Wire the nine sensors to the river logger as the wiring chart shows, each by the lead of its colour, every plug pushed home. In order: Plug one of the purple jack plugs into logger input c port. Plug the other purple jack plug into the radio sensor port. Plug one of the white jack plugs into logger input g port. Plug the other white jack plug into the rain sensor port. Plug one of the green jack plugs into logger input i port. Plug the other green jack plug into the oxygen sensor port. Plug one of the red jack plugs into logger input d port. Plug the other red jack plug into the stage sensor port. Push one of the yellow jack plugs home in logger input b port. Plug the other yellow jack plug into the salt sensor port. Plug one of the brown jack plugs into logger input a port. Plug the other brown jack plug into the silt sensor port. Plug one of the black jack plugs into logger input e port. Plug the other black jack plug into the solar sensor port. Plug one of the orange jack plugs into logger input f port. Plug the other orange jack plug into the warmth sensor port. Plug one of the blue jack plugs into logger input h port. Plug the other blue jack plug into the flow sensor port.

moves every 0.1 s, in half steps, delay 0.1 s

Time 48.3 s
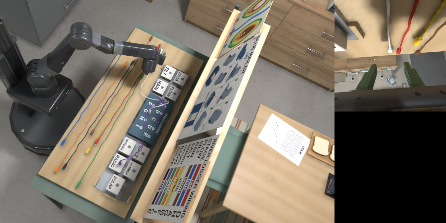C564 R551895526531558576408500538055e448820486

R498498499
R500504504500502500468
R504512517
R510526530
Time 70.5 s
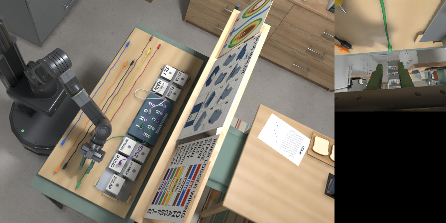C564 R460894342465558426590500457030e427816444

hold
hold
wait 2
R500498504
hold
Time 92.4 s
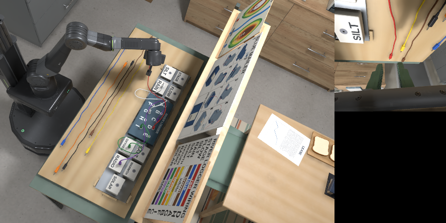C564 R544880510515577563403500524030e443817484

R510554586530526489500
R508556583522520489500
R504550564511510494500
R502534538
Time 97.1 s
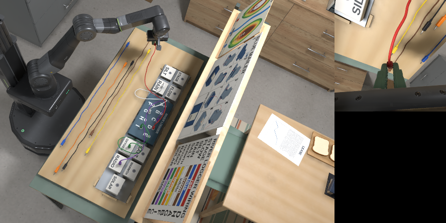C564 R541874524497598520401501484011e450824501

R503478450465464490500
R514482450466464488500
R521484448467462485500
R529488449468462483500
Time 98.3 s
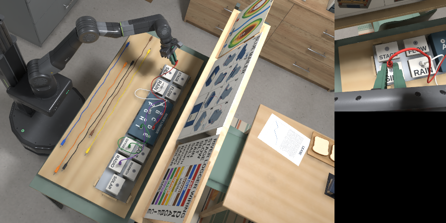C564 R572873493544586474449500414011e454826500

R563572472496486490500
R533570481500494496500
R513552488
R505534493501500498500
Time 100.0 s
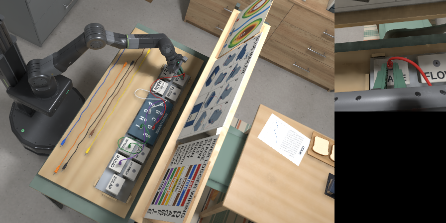C564 R585896487553581476458501409011e463834498

R496532500
hold
R496518500
R496508500
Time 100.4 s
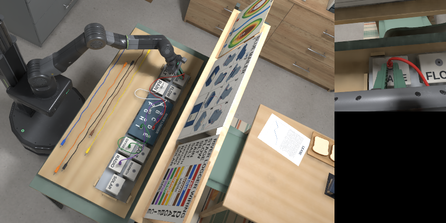C564 R585898487554580475458500409011e463835498

R496500500
R494498500
hold
hold
R496496499500500500500
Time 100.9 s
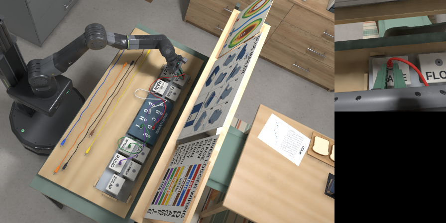C564 R585898487553581476458500409011e463835498

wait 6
R496498499
R496498499500500500519
hold
hold
hold
hold
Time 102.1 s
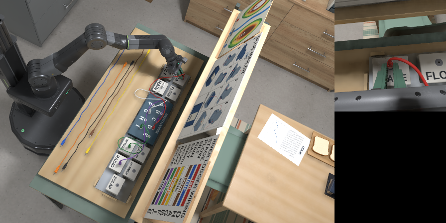C564 R585898487553581476458500409017e463835498

hold
R495492502
R482474508501500503500
R467452513501502503500
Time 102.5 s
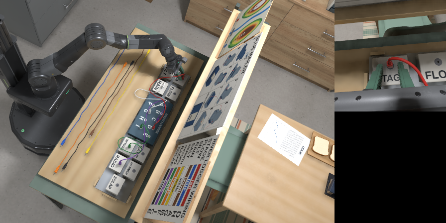C564 R584897487552582476458500409030e463835498

R449428520502508505500
R436416526506516511500
R428424523510528517500
R426446518514538523500
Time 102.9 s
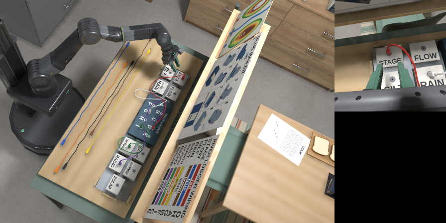C564 R573881492545585474450500414030e456828499

R424462517518542525500
R425472519521540523500
R429478521523540522500
R436486524525540523500
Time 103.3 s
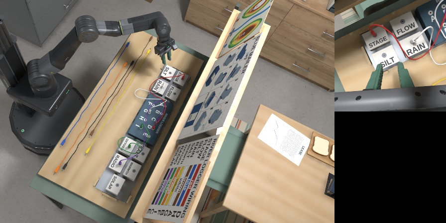C564 R557873497522595477426501433030e453826501

R445492525526540521500
R452496528529538518500
R460498529533538515500
R466502530533536515500
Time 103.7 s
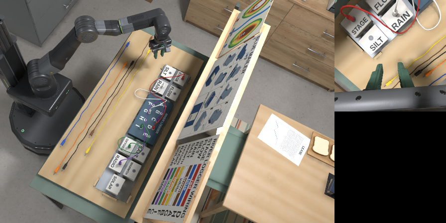C564 R546872503504600494410501457030e452825500

R475504529535536514500
R486506529537536511500
R495510528538534507500
R498514525537532504500
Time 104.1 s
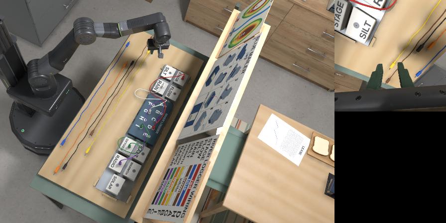C564 R542874510497598520401500484030e451823496

R497514523538532502500
R494518521539532499500
R486520518540532497500
R479522515541532495500
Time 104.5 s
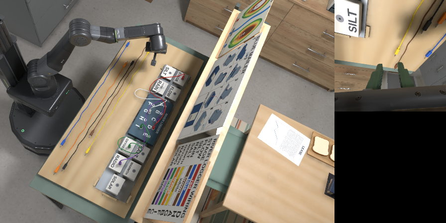C564 R542878515504588548400500508030e447819490

R478524513540532492500
R477530514539530490500
R472540517538530487500
R467550517533528487500
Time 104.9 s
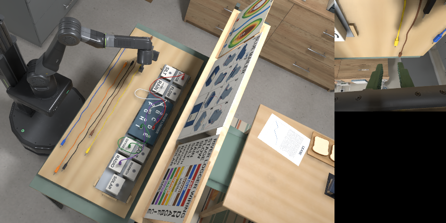C564 R537885519523569569405500532030e436813485

R471550514521518491500
R476544512509508495500
R486526507503502499500
hold
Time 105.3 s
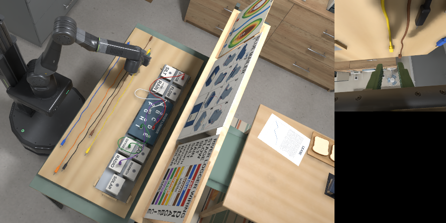C564 R531895522536557574410500543030e431810484

hold
hold
R502508512500500500496
R507518526
R512532539
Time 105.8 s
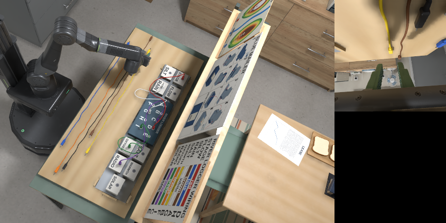C564 R532896523535557574410500543030e432811484

R517540544500498500500
R514536536
R508524523
R503514514
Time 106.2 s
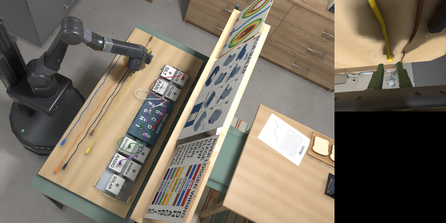C564 R535904532534558574409499542026e439814488

R501510507
R501504503
hold
hold
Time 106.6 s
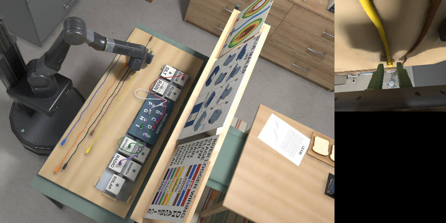C564 R536907534534557574409500542026e441816489

R496498499500500500474
hold
hold
hold
hold
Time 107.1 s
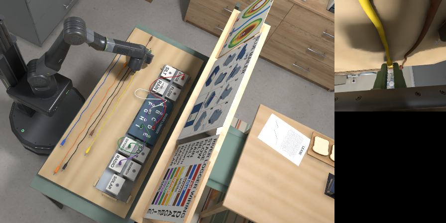C564 R536907534534558574409500542011e441816489

hold
R499470491498500499500
R501442481496498500500
R501416466488490504500
R505404457477480508500
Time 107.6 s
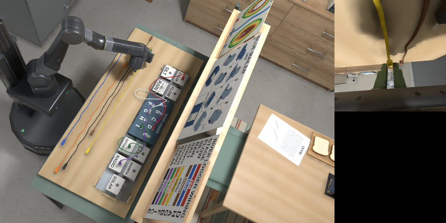C564 R537901532534559574409500542011e438814488

R504412452468474511500
R505430450463470511500
R505444450461468510500
R504450448460468508500
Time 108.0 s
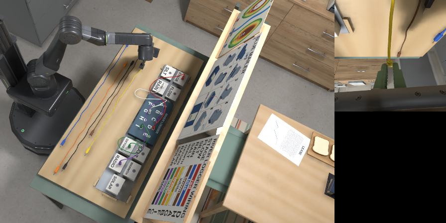C564 R538882522516576563403501524011e438814488

R504456443459468505500
R505460439459466501500
R504466437460466499500
R502470432460466497500
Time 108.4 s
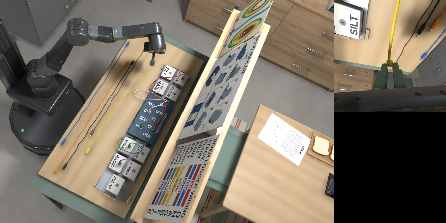C564 R540872509501592539400501500011e446819490

R503474428461464495500
R504478426462464493500
R505482422463464489500
R509486419466462488500
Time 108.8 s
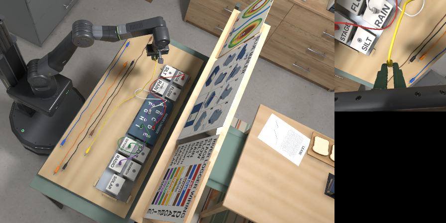C564 R541866493498599510403500474011e450822491

R513490415467462487500
R516494414468460483500
R514496411469460481500
R515500409471460480500
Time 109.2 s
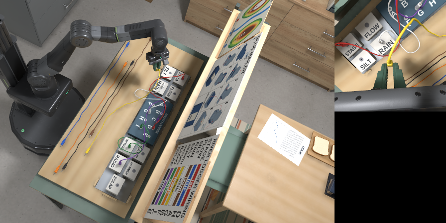C564 R544864475509599486415500448011e447820489

R515506409475458477500
R513512408477458476500
R514524406480458475500
R519538404482458475500
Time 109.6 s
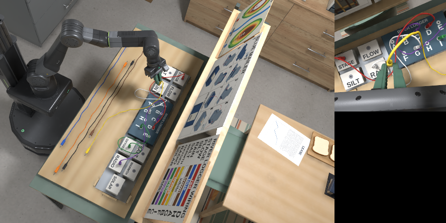C564 R547865455531591474435500424011e438814483

R520560409487466480500
R520580419491476485500
R516586444495486491500
R511582468
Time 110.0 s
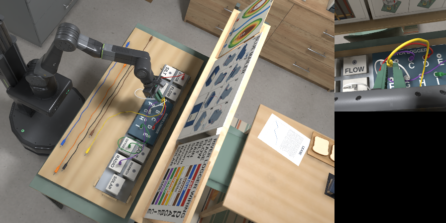C564 R552877435550583475455500411011e436812476

R504562484
R502538494
R500518500
hold
